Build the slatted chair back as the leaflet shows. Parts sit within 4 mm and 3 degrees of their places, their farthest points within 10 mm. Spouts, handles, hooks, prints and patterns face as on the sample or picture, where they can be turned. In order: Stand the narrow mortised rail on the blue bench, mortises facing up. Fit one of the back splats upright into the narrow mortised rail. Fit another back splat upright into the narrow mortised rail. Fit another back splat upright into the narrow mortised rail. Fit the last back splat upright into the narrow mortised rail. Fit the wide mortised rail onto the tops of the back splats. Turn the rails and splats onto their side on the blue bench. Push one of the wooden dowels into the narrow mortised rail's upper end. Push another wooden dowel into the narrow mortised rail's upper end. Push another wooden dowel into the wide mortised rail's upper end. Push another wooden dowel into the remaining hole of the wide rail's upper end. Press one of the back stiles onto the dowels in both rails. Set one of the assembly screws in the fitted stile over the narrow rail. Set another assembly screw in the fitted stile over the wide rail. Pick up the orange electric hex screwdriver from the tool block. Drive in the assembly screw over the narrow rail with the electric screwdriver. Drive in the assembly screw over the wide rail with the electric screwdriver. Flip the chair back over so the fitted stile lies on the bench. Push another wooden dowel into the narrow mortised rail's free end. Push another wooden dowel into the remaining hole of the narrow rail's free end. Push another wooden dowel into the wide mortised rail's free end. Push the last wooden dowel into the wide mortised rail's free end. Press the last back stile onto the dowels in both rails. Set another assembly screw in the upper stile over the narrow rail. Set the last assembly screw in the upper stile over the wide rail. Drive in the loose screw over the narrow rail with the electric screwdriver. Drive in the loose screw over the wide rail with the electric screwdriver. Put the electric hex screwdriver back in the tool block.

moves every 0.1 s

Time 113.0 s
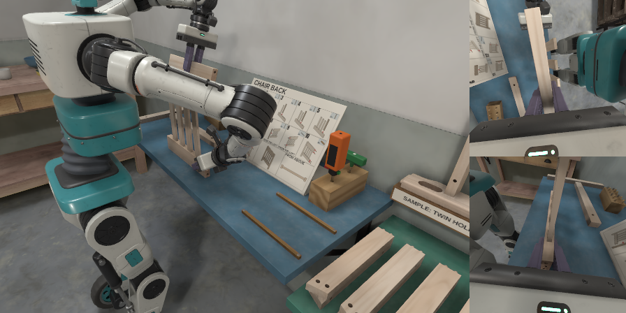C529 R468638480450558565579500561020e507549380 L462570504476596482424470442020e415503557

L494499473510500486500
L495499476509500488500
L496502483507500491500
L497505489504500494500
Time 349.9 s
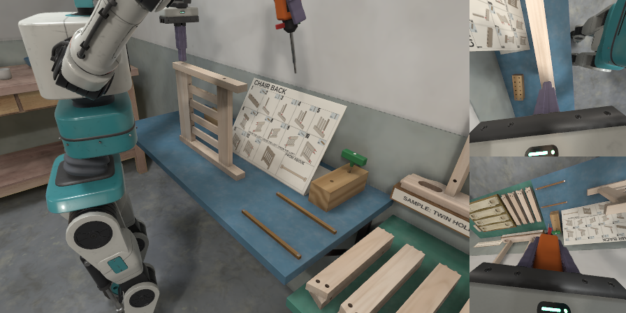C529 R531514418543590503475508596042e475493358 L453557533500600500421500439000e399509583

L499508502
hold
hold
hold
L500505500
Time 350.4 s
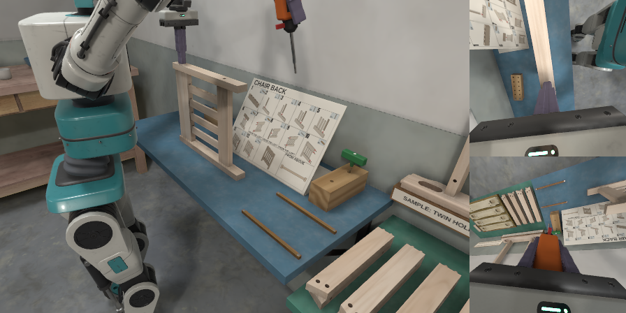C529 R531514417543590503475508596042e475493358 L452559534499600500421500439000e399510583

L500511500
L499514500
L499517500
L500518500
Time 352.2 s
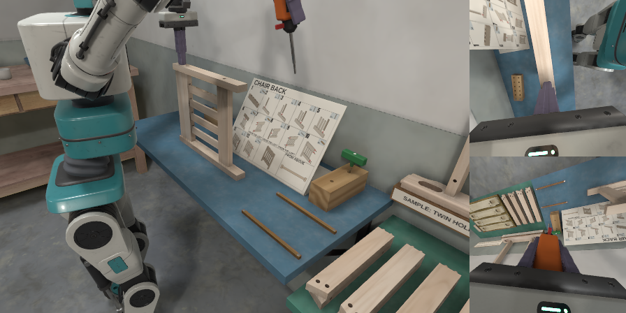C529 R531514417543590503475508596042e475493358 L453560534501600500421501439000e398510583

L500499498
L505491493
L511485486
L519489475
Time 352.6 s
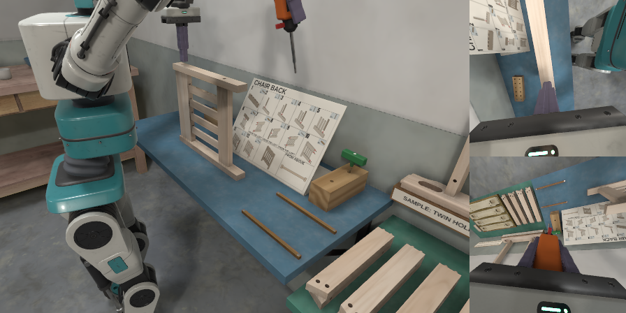C529 R531514418543590503475508596042e475493358 L455557531499600500421500439000e403507581

L526497466
L529501462e537486475
L530501461e536487472
L530500461e535490470
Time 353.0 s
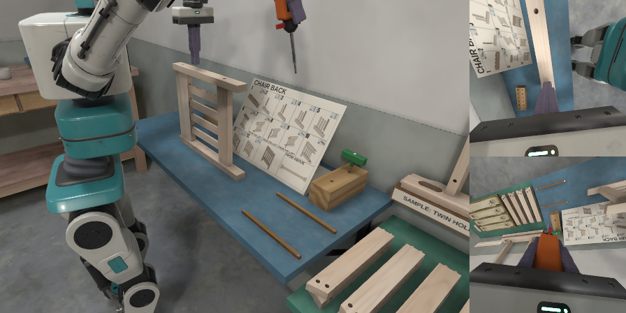C529 R531514417543590503475509596042e475493358 L469556513499600500421499439000e419501570

L530501460e534493468
L530501460e532495466
L530500461e529496464
L530500462
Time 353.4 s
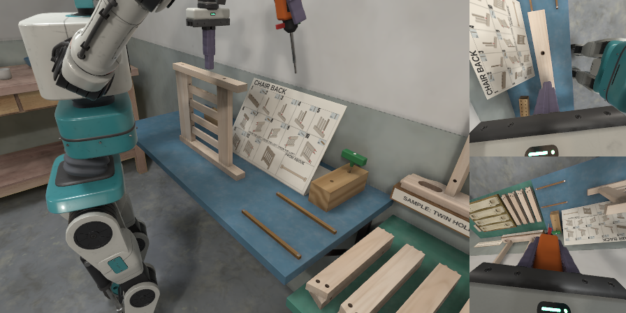C529 R531514418543590503475508596042e475493358 L481556497499600500421499439000e434499554

L529501463
L525502467
L520503474
L513507484
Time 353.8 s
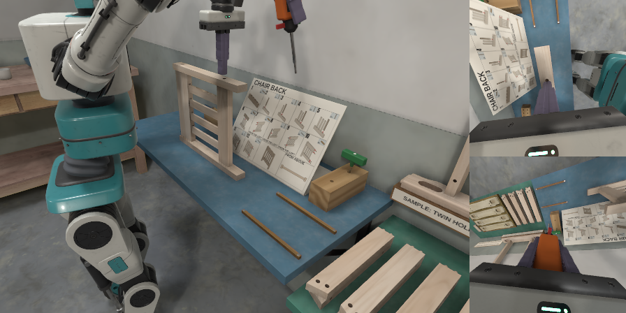C529 R531514417543590503475508596042e475493358 L492557482499600500421499439000e443499538

L506510493
L501507499
hold
hold
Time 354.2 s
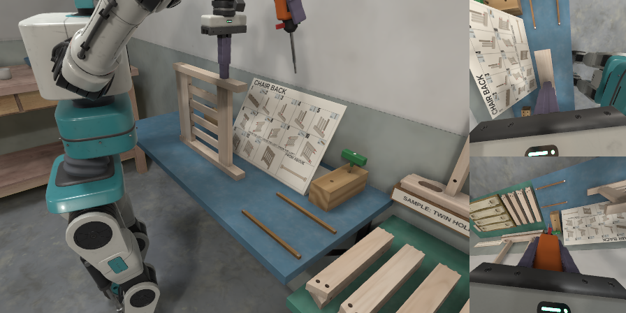C529 R531514418543590503475508596042e475493358 L493559481499600500421499439000e445501537

L500500500
L500501500
L500506500
L500511500
L500514501
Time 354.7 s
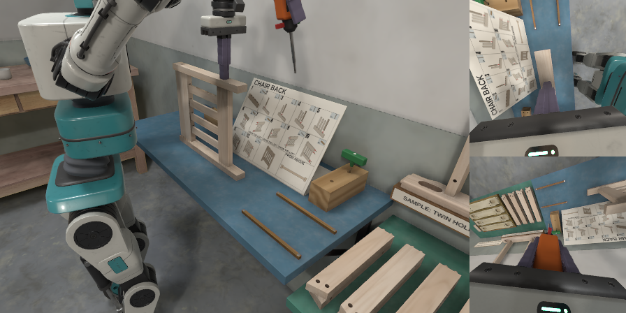C529 R531514418543590503475508596042e475493358 L493560481500600500421500439000e445501538

L500516501
L500518501
L500518501
L500519501
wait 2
L500515501
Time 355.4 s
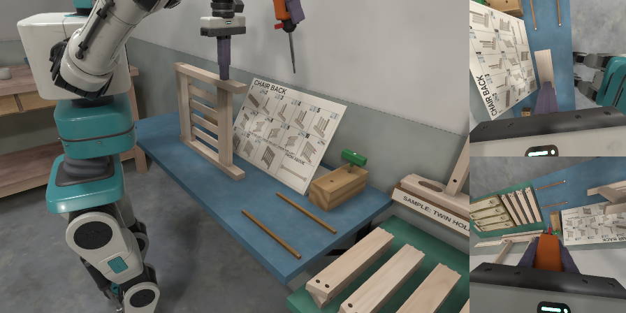C529 R531514417543590503475508596042e475493358 L493560481501600499421500439000e445501538

L500511501
L500506501
L499499502501500501520
L499486507
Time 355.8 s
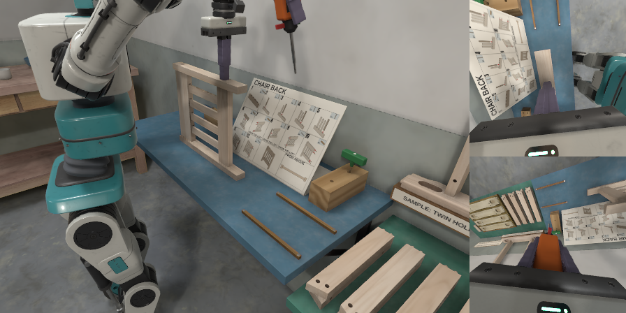C529 R531514417543590503475508596042e475493358 L493560481500600500421500439000e445501538

L498474516500501499500
L494473530
L492479543499502499500
L492491550499503499500e478498537
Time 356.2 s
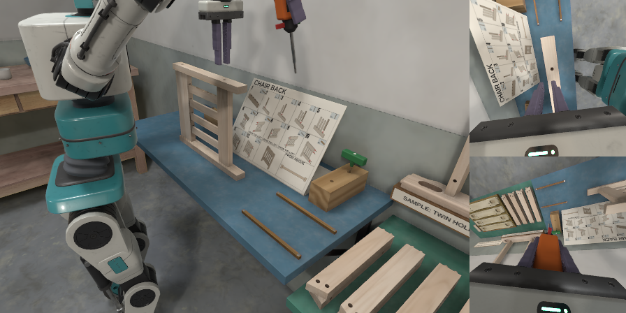C529 R531514417543590503475508596042e475493358 L491550493501600499420501441020e439498546

L491503552500503499500
L490513551
L490520550500502500500
L491525548500502500500
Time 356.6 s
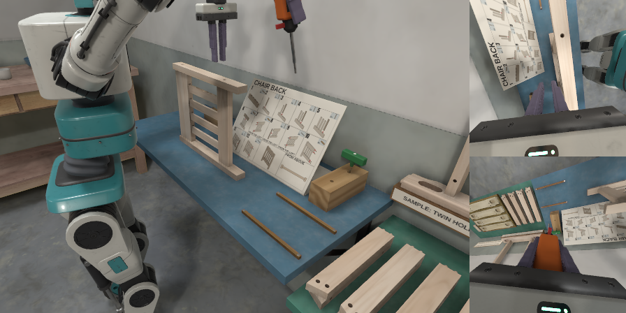C529 R531514417543590503475508596042e475493358 L487554516503600499417501444020e428502563

L492527547501502500500
L492529546501502500500
L491530545500502500500
L491530544500502500500e475517521
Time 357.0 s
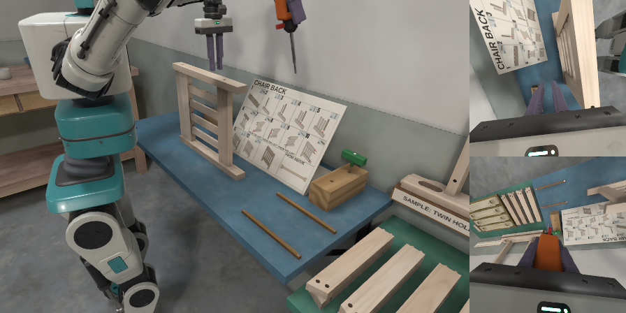C529 R531514417543590503475508596042e475493358 L483567537503600499416502446020e418512576

L491530544
L491530544501501500500
L491531544500502500500
L491531545500502501500
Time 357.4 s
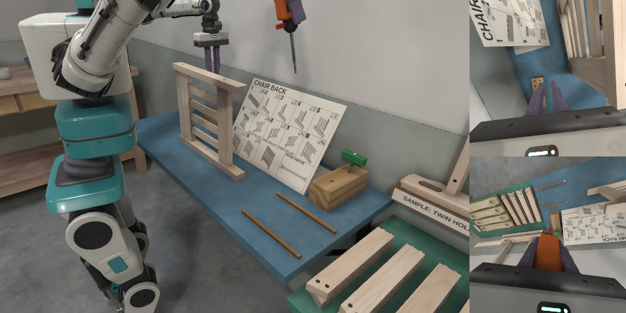C529 R531514417543590503475508596042e475493358 L479580556503600499414502448020e407520583

L491530545
L490530544501501500500
L489531544501502500500e482512507
L489532543501502501500e485510505
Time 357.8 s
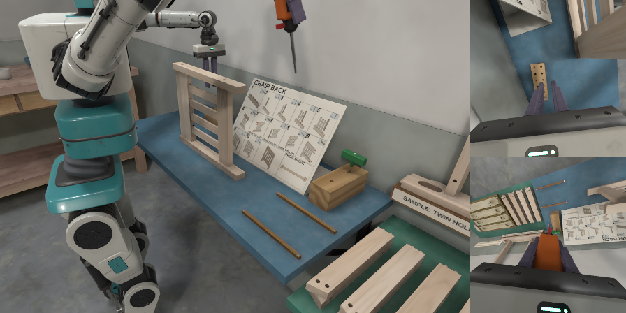C529 R531514418543590503475508596042e475493358 L475594576502600499413501450020e399526587

L489534541e489512504
L490536540501501501500e491514503
L489536538e493512502
L490535533500501500500
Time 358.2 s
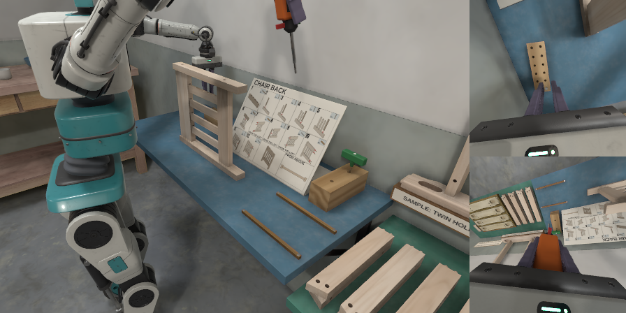C529 R531514418543590503475508596042e475493358 L470608592500600499412500452020e395532588

L492533527500501500500
L494528517501501500500
L497521508
L499511503
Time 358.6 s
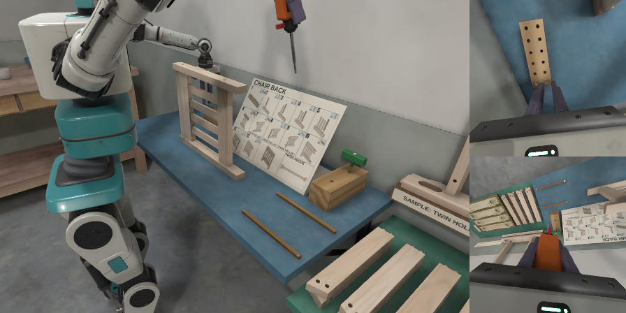C529 R531514418543590503475508596042e475493358 L467622602500600500412500453020e395536588

hold
hold
hold
hold
L501507500
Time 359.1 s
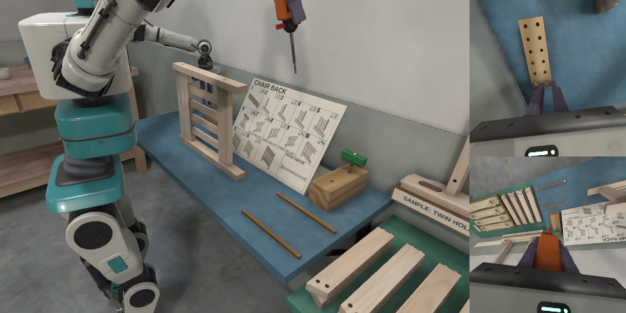C529 R531514417543590503475508596042e475493358 L467623602500600500412500453020e396537588

L502514500
L501515500
L501512500
L500507500
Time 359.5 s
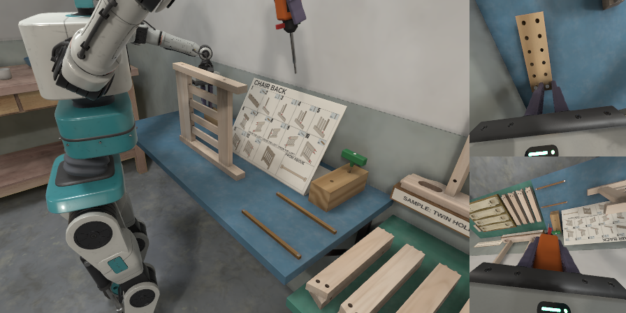C529 R531514418543590503475508596042e475493358 L468629602500600500412500453020e397539588

hold
hold
L500500500500500500480
hold
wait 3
